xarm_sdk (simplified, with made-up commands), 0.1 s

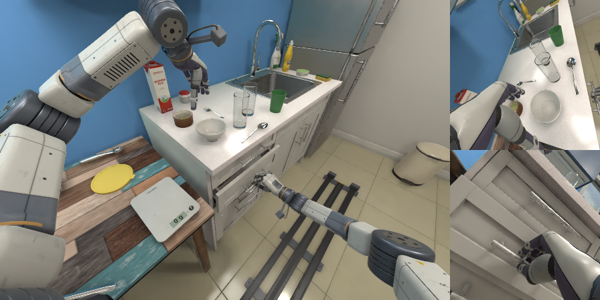R 659 -30 35, 43 62 -65, 37 54 76, 0, tips 17 39 124, 28 52 125, 5 55 123, -12 57 121, -26 54 109. L 594 195 487, 0 0 -100, -100 0 0, 96, tips 15 12 123, 21 -106 124, 4 -106 125, -13 -107 122, -28 -104 102. Base. Head 12 41. Camera 133 17 693, 74 16 -66, 21 -98 0
right.set_servo_cartesian([659.3, -29.8, 34.9, 130.8, 0.4, 145.4])
right.set_gripper_position(0)
right.move_thumb(17.0, 39.4, 123.6)
right.move_index(28.1, 52.2, 124.6)
right.move_middle(4.5, 54.6, 123.4)
right.move_ring(-12.0, 56.8, 121.0)
right.move_little(-26.3, 54.4, 109.0)
left.set_servo_cartesian([594.0, 195.4, 486.5, 180.0, 0.0, -90.0])
left.set_gripper_position(850)
left.move_thumb(15.1, 12.0, 123.1)
left.move_index(21.1, -105.6, 124.2)
left.move_middle(4.0, -106.2, 125.3)
left.move_ring(-12.5, -106.9, 121.5)
left.move_little(-28.1, -104.4, 102.2)
base.move(0.0, 0.0, 0.0)
head.move(12.0, 41.0)

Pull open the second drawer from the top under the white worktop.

right.set_servo_cartesian([650.2, -40.8, 35.9, 130.7, -0.1, 145.8])
right.move_thumb(19.7, 69.9, 107.9)
right.move_index(20.0, 36.9, 117.3)
right.move_middle(4.1, 51.1, 121.4)
right.move_ring(-11.9, 54.3, 120.1)
right.move_little(-27.0, 51.9, 108.5)
left.set_servo_cartesian([593.6, 195.5, 486.7, 180.0, 0.0, -90.0])
